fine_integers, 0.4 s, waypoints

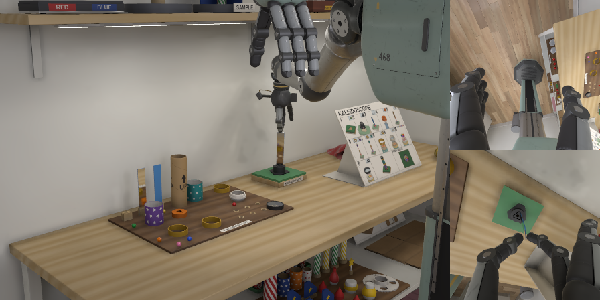R -83 -883 204, -6 -8 -100, -63 -77 10, 5, tips 0 -12 145, 23 95 135, 0 11 147, -23 98 133. L 476 100 552, 0 0 -100, 0 -100 0, 126, tips 0 76 145, 23 -74 147, 0 -74 147, -23 -74 147. Base. Camera 894 872 634, -38 -89 -25, -92 39 0
-8259,-88341,20396,28714,-10250,-464,513,0,-1214,14471,2303,9548,13527,0,1069,14668,-2303,9770,13303,47556,9969,55241,-31403,3,31,12610,0,7573,14486,2303,-7403,14656,0,-7403,14656,-2303,-7403,14656,0,0,0

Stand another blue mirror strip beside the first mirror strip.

-7830,-88269,20714,28811,-10004,-454,1003,0,-1616,14471,2303,10243,12933,0,1420,14669,-2303,10169,12968,47554,9934,55245,-31401,3,32,12610,0,7574,14486,2303,-7403,14656,0,-7403,14656,-2303,-7403,14656,-1,-3,2
